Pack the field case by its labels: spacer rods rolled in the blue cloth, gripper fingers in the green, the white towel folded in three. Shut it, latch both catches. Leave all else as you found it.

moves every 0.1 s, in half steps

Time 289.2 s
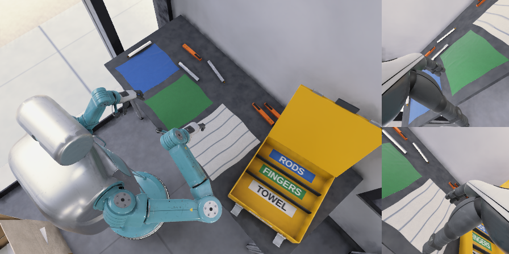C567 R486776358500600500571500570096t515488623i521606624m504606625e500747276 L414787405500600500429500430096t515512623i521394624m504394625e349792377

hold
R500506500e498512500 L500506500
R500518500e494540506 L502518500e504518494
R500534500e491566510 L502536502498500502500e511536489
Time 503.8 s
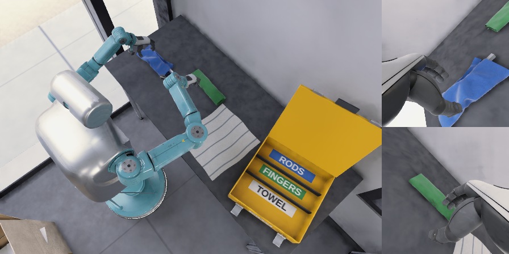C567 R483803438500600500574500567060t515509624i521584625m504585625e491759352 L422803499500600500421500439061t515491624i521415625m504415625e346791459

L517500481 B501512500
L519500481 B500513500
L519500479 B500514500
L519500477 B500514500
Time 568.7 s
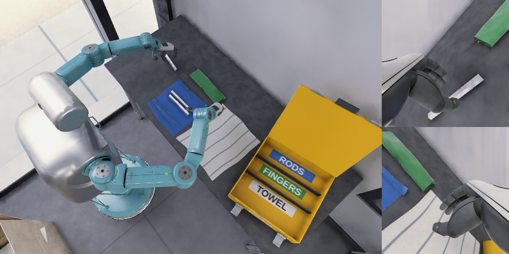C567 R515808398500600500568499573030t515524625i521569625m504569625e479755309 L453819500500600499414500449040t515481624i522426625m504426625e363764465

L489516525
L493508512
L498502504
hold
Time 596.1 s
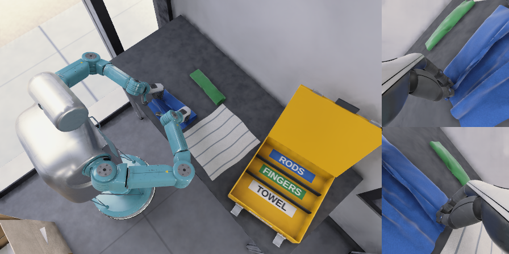C567 R475825402500600500565500576000t515541624i521548625m505548626e476767312 L439827439500600501419500441000t515459625i522450626m504452626e356777463

Rt502512495i499499499m499501498 Lt502487494i498504498m500499497
R498500498t500494499i501511500m499512500 L498500498t501505499i499492499m500488499
R498498498t499487500i501515500m498512499 L498500498t501512500i500487500m500488500
R498498496t500485501i500515500m498514500 L496500498498500500500t502514500i500485500m500486500
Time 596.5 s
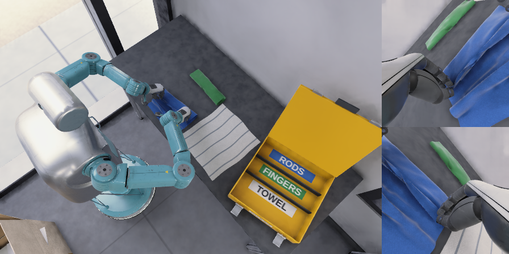C567 R474825402500600500565500576005t515538624i522556625m505558625e476767312 L439827438500600501420500440004t515462624i521443625m504442625e356777463

Rt500491501i500509500m499507500 Lt500510501i500491500m500492500
Ri499502500 Lt500504500i500498500m500497500
hold
Rt500501500 Lt500499500i500502500
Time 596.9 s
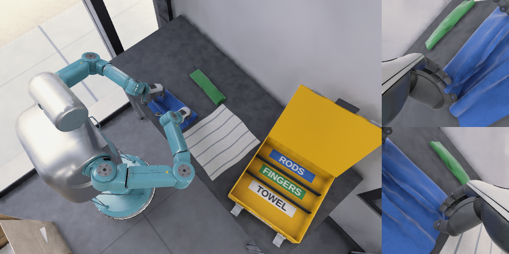C567 R474825401500600500565500576021t515528625i521565625m504565625e476767312 L438827438500600500420500440021t515471624i521435626m504435625e356777463

L500498498
hold
R500498500502500502500t500497500i500503500m500503500 L500498500t500503500i500497500m500497500
R498490498t500493500i500507500m500507500 L498488500t500507500i500493500m500493500
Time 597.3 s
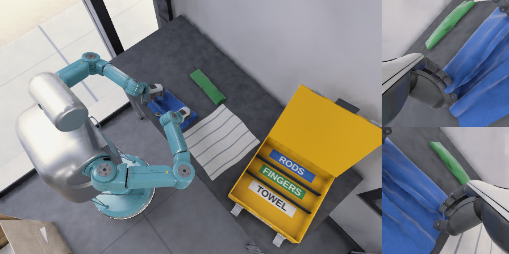C567 R474825401500600500565500576021t515529625i521565625m504565625e477767311 L438826438500600500420500440021t515471624i521435625m504435625e356777463

R494478496m500506500 L496474496
R488470491 L493464490500502500500
R481470483 L487462485
R468478472500502500500 L477472479500504502500
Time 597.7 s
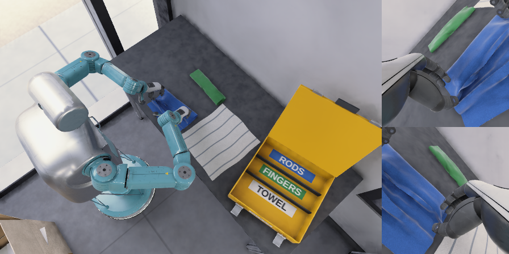C567 R472819399499600501565500576034t515523624i521571625m504571625e477765309 L436820436500600500419500441033t515477624i521429625m504429625e356775464

R458490465 L470486472500506502500
R458498465500502500500 L470496470500506500500
R462500468500504500500e501500486 L474500472500504500500
R471500474 L479502479500504500500
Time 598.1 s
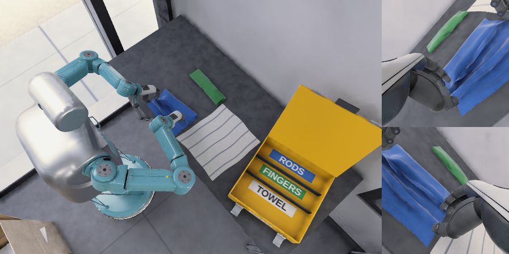C567 R463818392500600501566499575034t515523624i521571625m504571625e477765306 L430818430500600500417500444034t515478624i521429625m504429625e354776465

R479500483 L485502485
R488502491
L498500498
hold
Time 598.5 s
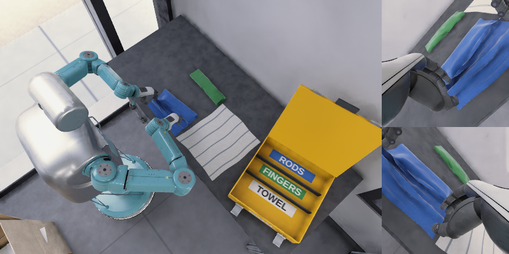C567 R460818390500600501567499574034t515523624i521571625m504571625e477766305 L428818428500600500417500445034t515478624i521429625m504429625e353776465

hold
R500506500t500504500i500498500m500497500 L500506500t500497500i500503500m500503500e502494502
R500512498t500506500i500496500m500495500 L498512500t500495500i500505500m500505500
R500520498498500500500t500505500 L496520500t500495500i500505500m500505500
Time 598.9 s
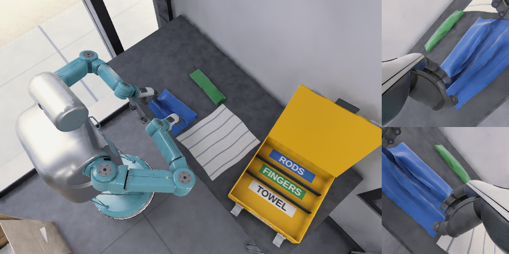C567 R460820389500600501567500574027t515527625i521569625m504568625e477766304 L428820428500600500416500445027t515474624i521432626m504432625e353776465

R500524498i500496500m500497500 L496524500m500501500
R500524498t500505499 L496524500t501489498i500507498m500503499
R500520498500498500500t500501500i500499500m500499500 L496520500t500499500i500502500m500501500
R500514498t500504499i500498500m500499500 L496516500t500494498i500505499m500504499
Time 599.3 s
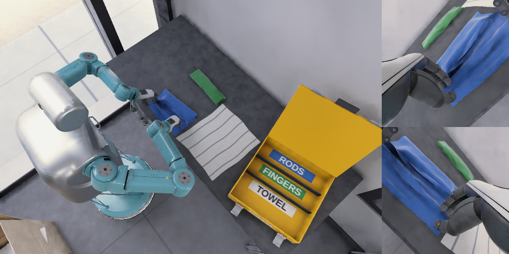C567 R460825389500600500566500575021t515530624i521566625m504566625e476769304 L427824428500600500417500445017t516468624i521437625m504435625e352778464

R500510498t500498500i500499500 L498512500t499504501i500497501m500500501
R500506500
L500502500
hold
hold
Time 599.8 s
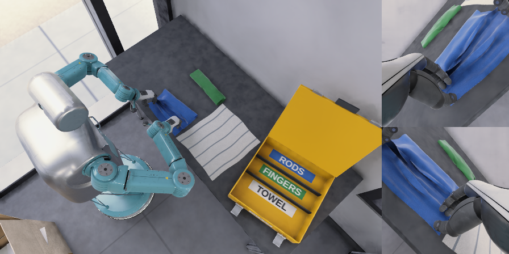C567 R460826389500600500566500575022t515528624i521565625m504565625e476769304 L427826428500600500416500445021t515471624i521435625m504435626e351779464

R500504500 L500504500
R500510500 L500510500
R500512500 L500512500
R500512500 L498512500
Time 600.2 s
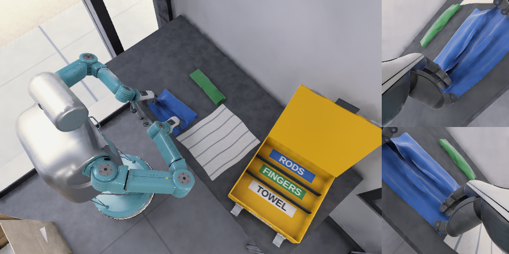C567 R460827389500600500566500575022t515528624i521565625m504565625e476770304 L427827428500600500416500445021t515471624i521435625m504435626e351780464

R500512500 L498512500502498500500
R498512500 L500510500
L500506500
R500502500
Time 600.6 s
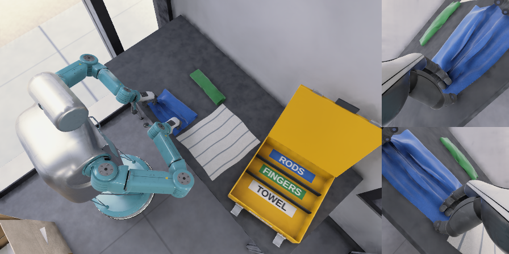C567 R460829389500600500566500575022t515528624i521565625m504565625e475771304 L427829428500600501417500444021t515471624i521435625m504435626e351781463

hold
hold
L500502500
R500504500 L500504500
R500506500 L500504500
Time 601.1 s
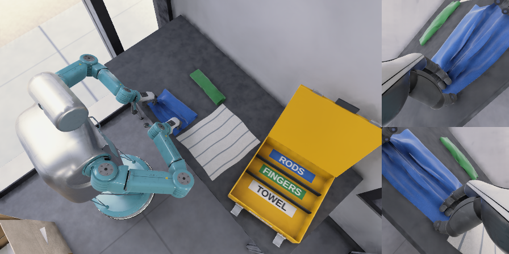C567 R460830389500600500566500575022t515528624i521565625m504565625e475771304 L426830428500600501417500444021t515471624i521435625m504435626e351781463

R500506500 L500506500
R500506500i500501500
Lm500499500
R500508500498500500500m500501500
Ri501501501
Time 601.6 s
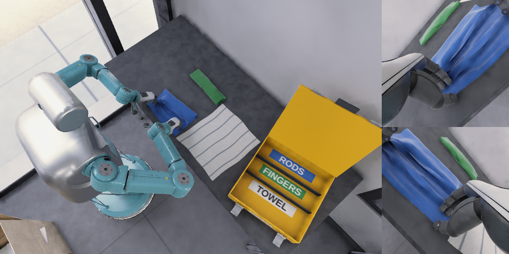C567 R460830389500600500566500575022t515528624i521565625m504565625e475772304 L427830428500600501417501444021t515471624i521435625m504435625e351781463

Rt500500501
hold
Rt500505499i500498499m500498500
R500508498t500507499i500497499m500497500 Lt500501500
R500508498t501513497i499493498m500495499 Lt500495500i500505500m500504500
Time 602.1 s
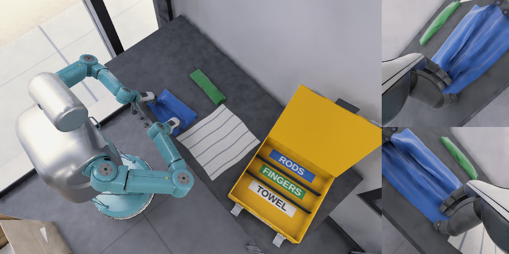C567 R460830389500600500566500575019t515529624i521563625m504564625e475772304 L427830428500600501417501444021t515471624i521435625m504435625e351781463

R500506498t502521493i499488496m500493497 L498504498
R498504496t503527489i499484494m501491496 L496504498i500505500m500505500
R496502496i500487495m501492497 L496504496t500495500i500505500m500505500
R496502496t502516493m500495499 L494504498t500496500i500505500m500504500
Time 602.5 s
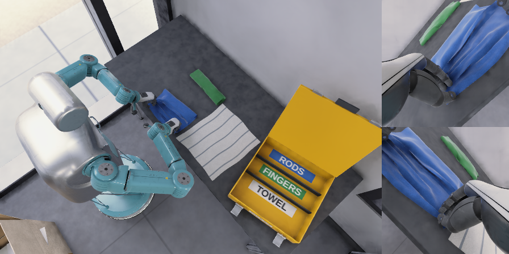C567 R460831388500600500566500575000t516544621i521556623m505555621e475772304 L426830427500600501417501444011t515466624i521441625m504440625e351781463

R498504496i499487495m500497500 L494506498t500496500i500505500m500505500
R498506496t502517492m500497500 L496506498t500495500i500505500m500504500
R496506496t502518492i499485495m500497500 L496504498t500495500i500505500m500504500
Rm500496499 L494506498t500495500i500506500m500504500
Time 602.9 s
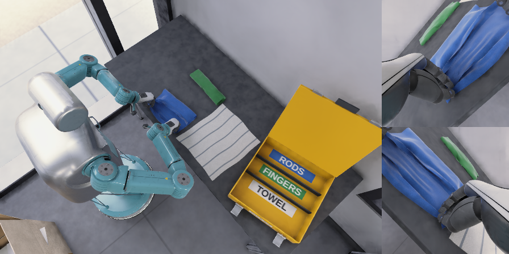C567 R459831388500600500566500575000t516544621i521556623m504553622e475772303 L426830427501600501417501444000t515461625i521447626m504446625e350781463

R496506494i499484494 L494506498t500494500i500506499m500505500
Rt502520491m500496499 Lt500494499i500506498m500505500
Ri497484493 Lt500494499i500502499m500505500
Ri498483493 Lt500492497i499507498m500502499
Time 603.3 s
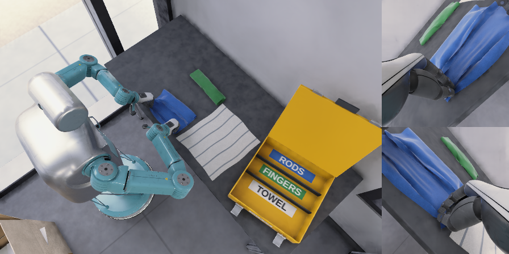C567 R459830387500600500566500575000t516544622i521556624m504552623e475772303 L425830426501600501417501444000t515459625i522448626m504450626e350782463

Rt503521490m500495498 Lt502481493i498514495m501505497
Ri500482493 Lt503471486i497521491m501508495
Lt504468484i497522489m501510494
hold
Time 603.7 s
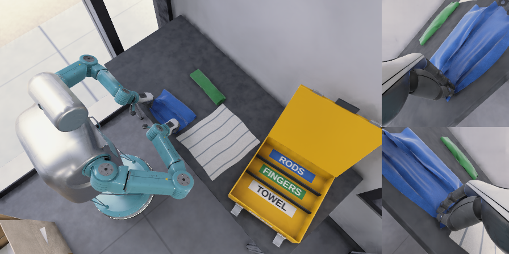C567 R459830387500600500566500575000t518544622i525554624m504549622e475772303 L425830426501600501417501444000t514458625i521451625m504450625e350782463

Rt501522489 Lt504468485
Rm501497499
hold
hold
R500504498m500496498 L498502500
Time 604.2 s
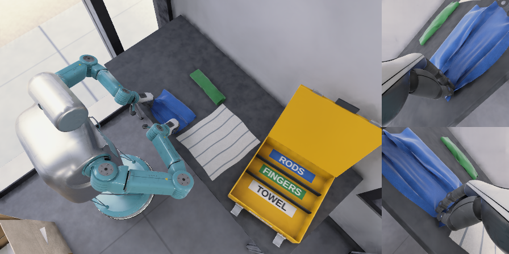C567 R459830387500600500566500575000t517545622i527553624m504549622e475772303 L425830426501600501417501444000t514457625i521451625m504450625e350782463

R500498498 L498496502
R500490500 L500488502
R502480502t501521490 L500480502500500502500
R502474502 L502476502t506474486
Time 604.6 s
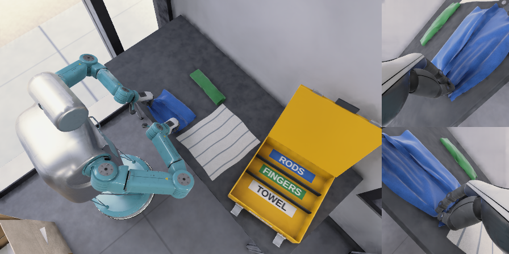C567 R459828387500600500566500575000t517546621i527553624m504550622e475771303 L425828427500600500417500444000t513452623i521451625m504452624e350781463

R504474502 L504476502
R502478502t502521490i493484493m501495498 L502478502m501508496
R502480500 L502482502
R502484500t502521489 L502486502t503496498i499504498m500501500
